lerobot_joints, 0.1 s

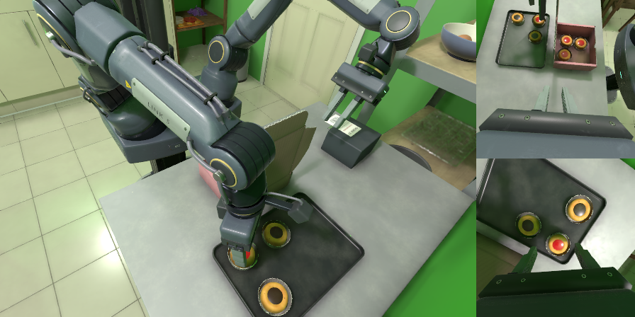R joints -10 45 -1 66 -17 66 -19, 610 -146 74, 11 8 -99, 55 -83 0, 75. L joints 9 28 9 74 8 78 -93, 523 181 168, -1 -54 -84, -100 2 0, 24. Torso joints 436. Base. Camera 750 -317 524, -51 46 -72, 61 79 7
{"right_j1.pos": -10.0, "right_j2.pos": 44.8, "right_j3.pos": -1.1, "right_j4.pos": 66.4, "right_j5.pos": -17.1, "right_j6.pos": 65.5, "right_j7.pos": -18.8, "right_grip.pos": 69, "left_j1.pos": 8.7, "left_j2.pos": 28.2, "left_j3.pos": 9.4, "left_j4.pos": 74.4, "left_j5.pos": 8.2, "left_j6.pos": 78.5, "left_j7.pos": -93.2, "left_grip.pos": 22, "t1.pos": 436.2, "forward.pos": 0.0, "left.pos": 0.0, "turn_left.pos": 0.0}

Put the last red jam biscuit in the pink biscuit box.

{"right_j1.pos": -8.1, "right_j2.pos": 45.0, "right_j3.pos": 1.2, "right_j4.pos": 65.8, "right_j5.pos": -17.7, "right_j6.pos": 66.5, "right_j7.pos": -27.4, "right_grip.pos": 69, "left_j1.pos": 8.7, "left_j2.pos": 28.2, "left_j3.pos": 9.4, "left_j4.pos": 74.4, "left_j5.pos": 8.2, "left_j6.pos": 78.5, "left_j7.pos": -93.2, "left_grip.pos": 22, "t1.pos": 436.2, "forward.pos": 0.1, "left.pos": -0.1, "turn_left.pos": 0.0}
